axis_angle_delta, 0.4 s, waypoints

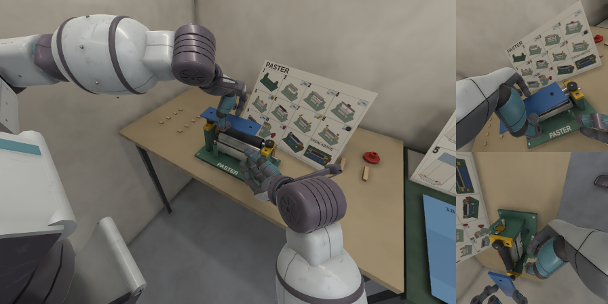R 504 289 943, 30 95 -1, -1 0 -100, 23, tips 22 36 153, 34 80 155, 9 80 154. L 545 402 1001, 2 2 -100, -95 -30 -3, 29, tips 24 -24 136, 25 -92 136, 8 -56 79. Base. Head 47 45. Camera 205 59 1348, 49 52 -71, 73 -69 0

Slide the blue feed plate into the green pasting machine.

right position: 0.1 0.1 -0.1; rotation: -0.95 -0.31 -0.08 0.9; thumb: 0.0 0.0 0.0; middle: 0.0 0.0 -0.1
left position: -1.1 -1.7 -4.8; rotation: -0.25 0.07 -0.96 3.8; gripper: 1.5; thumb: 0.1 -1.8 -0.5; index: 0.3 1.6 -0.6; middle: 0.0 0.0 0.0
base: 0.0 0.0 0.0
